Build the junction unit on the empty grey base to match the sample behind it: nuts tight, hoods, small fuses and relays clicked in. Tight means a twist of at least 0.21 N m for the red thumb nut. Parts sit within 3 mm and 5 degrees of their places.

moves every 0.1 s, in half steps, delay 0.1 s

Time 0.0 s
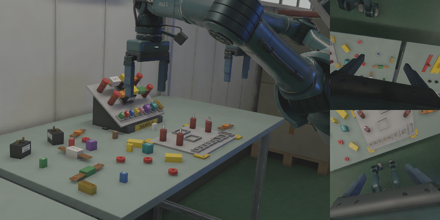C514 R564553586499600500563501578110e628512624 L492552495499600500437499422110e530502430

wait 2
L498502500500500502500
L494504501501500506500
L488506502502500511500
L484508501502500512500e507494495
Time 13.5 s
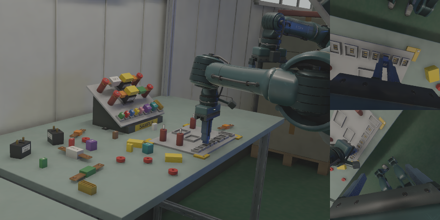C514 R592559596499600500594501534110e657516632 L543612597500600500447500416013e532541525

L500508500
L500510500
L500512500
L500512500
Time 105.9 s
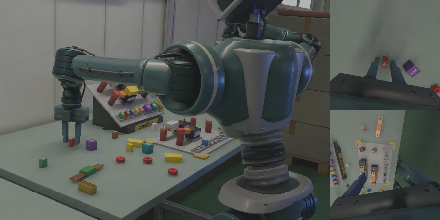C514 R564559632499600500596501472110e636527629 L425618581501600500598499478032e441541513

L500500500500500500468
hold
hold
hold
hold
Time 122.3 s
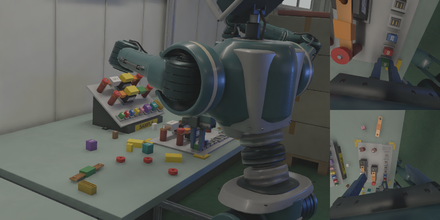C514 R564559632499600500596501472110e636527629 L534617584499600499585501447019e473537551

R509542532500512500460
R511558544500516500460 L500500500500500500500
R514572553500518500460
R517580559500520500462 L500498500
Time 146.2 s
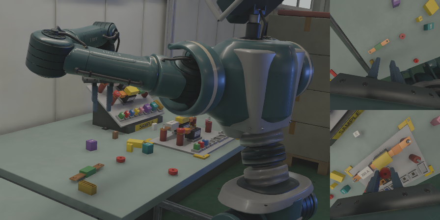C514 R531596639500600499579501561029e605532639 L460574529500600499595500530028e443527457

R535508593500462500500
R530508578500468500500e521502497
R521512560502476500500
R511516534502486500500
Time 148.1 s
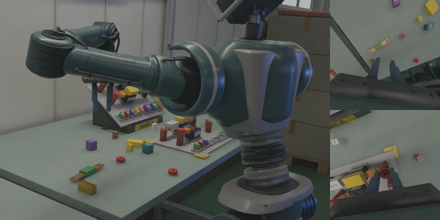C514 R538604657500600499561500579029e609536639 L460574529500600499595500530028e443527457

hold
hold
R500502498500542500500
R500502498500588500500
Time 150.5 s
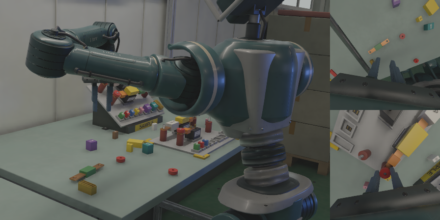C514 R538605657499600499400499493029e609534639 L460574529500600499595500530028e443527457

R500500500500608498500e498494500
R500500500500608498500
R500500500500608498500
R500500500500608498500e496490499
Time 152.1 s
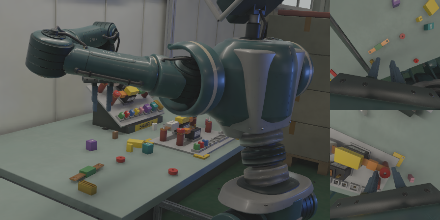C514 R538605658500600500493500600037e608532639 L460574529500600499595500530028e442527457

R500502498500454502500
R500500500498414502500
R500500500498394500500
R500500500500390500500e500500500
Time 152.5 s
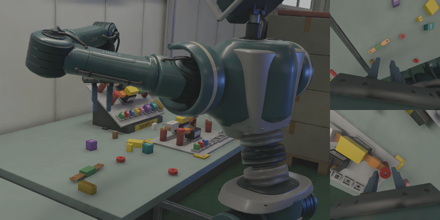C514 R538605657500600499453501588037e608533639 L460574529500600499595500530028e443527457

R500500500500388500500
R500500500500388500500
R500500500498388500500
R500500500498390500500
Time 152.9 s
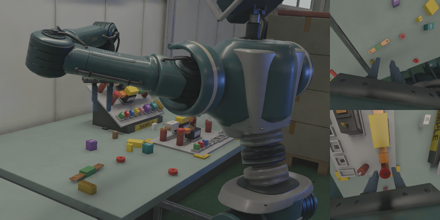C514 R538605657500600499403501525037e608534639 L460574529500600499595500530028e442527457

R500500500498390502500e500500500
R500500500500388502500
R500500500500390502500
R502502500498390500500
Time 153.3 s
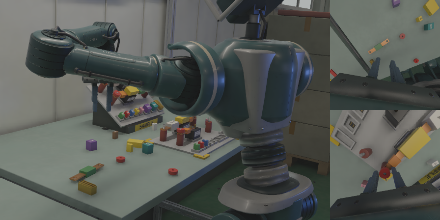C514 R538605657500600499411500455037e608534639 L460574529500600499595500530028e442527457

R500500500498388500500e498496500
R500498500500388500500
R500498500500388502500
R500502500498388500500
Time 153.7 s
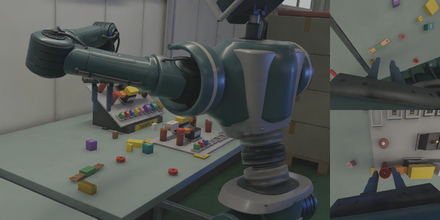C514 R538605657501600500472500404037e608534639 L460574529500600499595500530028e443527457

R500502502498388500500
R498500500500390500500
R500500500500388502500e500496500
R500500500498388502500
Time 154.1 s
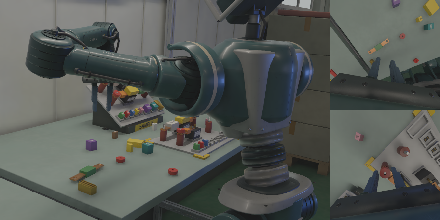C514 R538605657501600500560500420037e608535639 L459574529500600499595500530028e443527457

R500498500498388500500
R500500500500390500500
R500500500500390500500
R500500500498388500500
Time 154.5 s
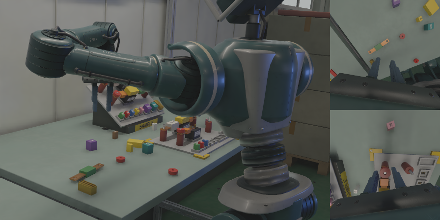C514 R538605657500600500598500479037e609536639 L460574529500600499595500530028e442527457

R500500500498388500500e500500500
R500500500498390500500
R500500500500388500500
R500500500500396500500
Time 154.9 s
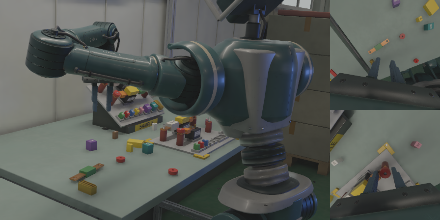C514 R538605657500600500582500558037e609536639 L460574529500600499595500530028e442527457

R500500500500436500500
R500500500500476500500
hold
R500500500500500500463
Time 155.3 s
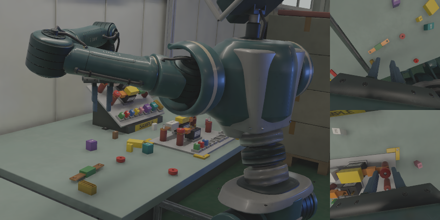C514 R538605657500600500544500590037e609537639 L460574529500600499595500530028e442527457

hold
hold
hold
hold
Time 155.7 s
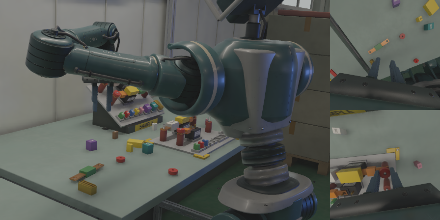C514 R538605658500600500544500590028e609537639 L460574529500600499595500530028e442527457

hold
R500500500500546500500e498492500
R500500500500592500500
R500500500500610500500
R500500500502610500500
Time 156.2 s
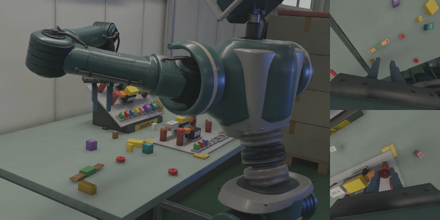C514 R538605658500600500584500555028e609536639 L460574529500600499595500530028e442527457

R500500500502610500500e500498500
R500500500502612500500
R500500500500612500500
R500500500502612502500e498492500
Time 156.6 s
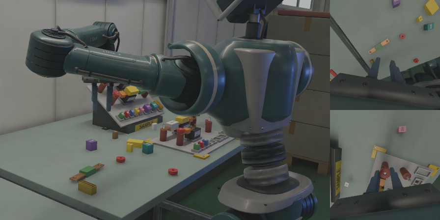C514 R538605658500600500599500486028e609536639 L460574529500600499595500530028e442527457

R500500500502610500500
R500500500502610500500
R500500500502612502500
R500500500502612502500
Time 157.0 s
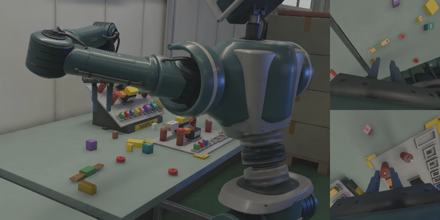C514 R538605658500600501549500413027e609535639 L460574529500600499595500530028e443527457

R500500500502612500500
R500500500500610500500e498492500
R500500500502612500500
R500500500502610500500
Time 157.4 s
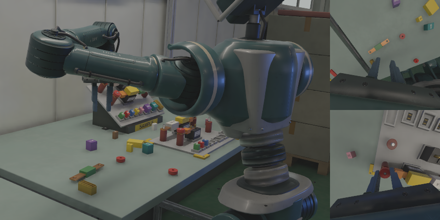C514 R538605658500600500479500402027e609535639 L459574529500600499595500530028e443527457

R500500500502610500500
R500500500502612500500
R500500500502612500500e498492500
R500500500500612498500
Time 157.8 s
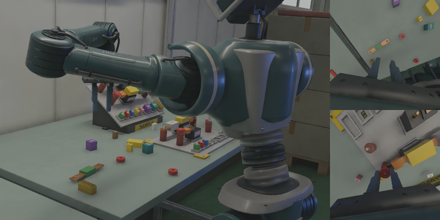C514 R538605658500600500414500449027e609535639 L460574529500600499595500530028e442527457

R500500500500612498500
R500500500502610500500
R500498500502610500500
R500498500500612498500e496492499
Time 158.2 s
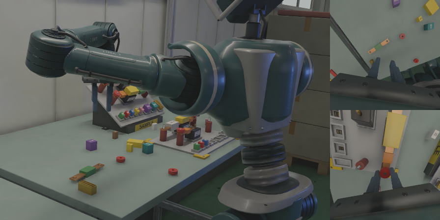C514 R538605658500600500407500538027e608534639 L460574529500600499595500530028e442527457

R500498500500612500500
R500498500502610500500
R500498500502612498500
R500498500502604500500 L500500500
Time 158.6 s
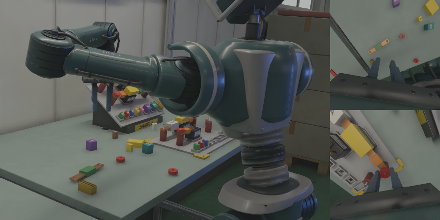C514 R538605658500600500455500589027e608533639 L460574529500600499595500530028e443527457

R500498500502564500500
R500498500500524500500
Re498494500
hold
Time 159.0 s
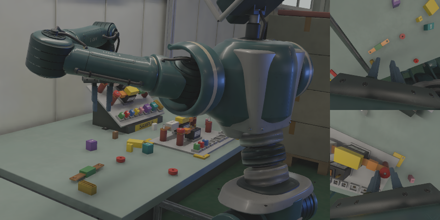C514 R538605658500600499493501600027e608533639 L459574529500600499595500530028e442527457

hold
L500500500
hold
hold
R500496498
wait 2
R500496500500500500510
hold
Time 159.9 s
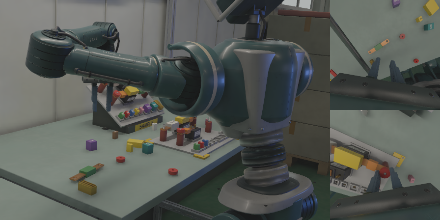C514 R538605658500600499493501600027e608533639 L459574529500600499595500530028e442527457

hold
hold
R500502500500476500500
R500502498500432500500
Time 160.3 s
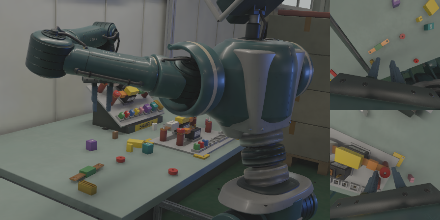C514 R538605658500600500487500599037e608533639 L459574529500600499595500530028e442527457

R500500498500400500500
R500500500500390500500e500500500
R500500500500390500500
R500500500500388500500
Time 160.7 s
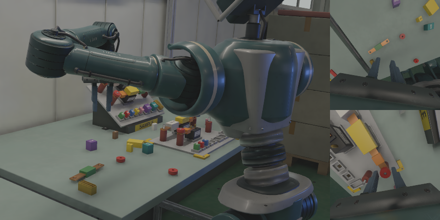C514 R538605657500600500428500570037e608533639 L459574529500600499595500530028e442527457

R502500500498388500500
R500500500498390502500
R500500500500390502500e500498500
R500500500500388502500
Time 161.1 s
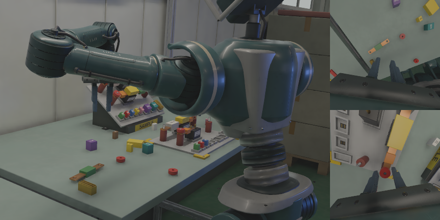C514 R538605657500600499400500495037e609535639 L459574529500600499595500530028e442527457

R498500500500388500500
R500502500500388500500
R500500500500390502500
R500498500500388502500e500498500
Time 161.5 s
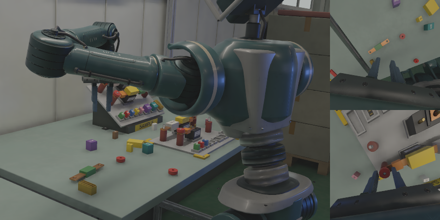C514 R538605657499600499444499417037e609535639 L459574529500600499595500530028e442527457

R500500500500388500500
R500500500500388500500
R500500500498390500500
R500500500498390500500
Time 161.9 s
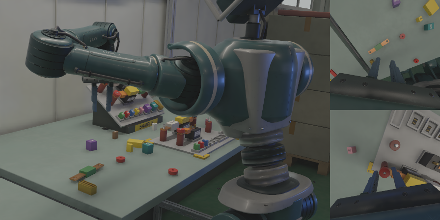C514 R538605657500600499523499403037e609536639 L459574529500600499595500530028e442527457

R500500500500390500500
R500500500500388502500e500498500
R500500500498388502500
R500500500500388500500
